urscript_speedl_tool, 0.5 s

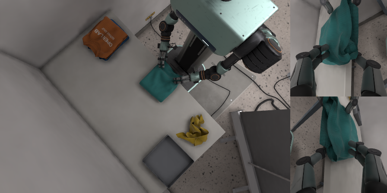R 121 1299 345, -6 43 -90, -38 -85 -38, 48, tips 0 -33 145, 12 32 147, -12 32 147. L 211 1299 248, -90 43 -7, 38 85 37, 48, tips 0 33 146, 12 -32 147, -12 -32 147. Base. Camera 1322, 0 99 10, 100 0 0

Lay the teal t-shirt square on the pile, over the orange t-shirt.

speedl(in_tool([0.003, -0.003, -0.004, 0.00, 0.00, 0.00]), a=5) # right
rq_move(193) # right
set_thumb([0.000, 0.014, 0.000]) # right
set_index([0.000, -0.013, 0.000]) # right
set_middle([0.000, -0.013, 0.000]) # right
speedl(in_tool([0.003, 0.005, -0.006, 0.00, 0.00, 0.00]), a=5) # left
rq_move(196) # left
set_thumb([0.000, -0.018, 0.000]) # left
set_index([0.000, 0.013, 0.000]) # left
set_middle([0.000, 0.013, 0.000]) # left
set_base([0.000, 0.000, 0.000])
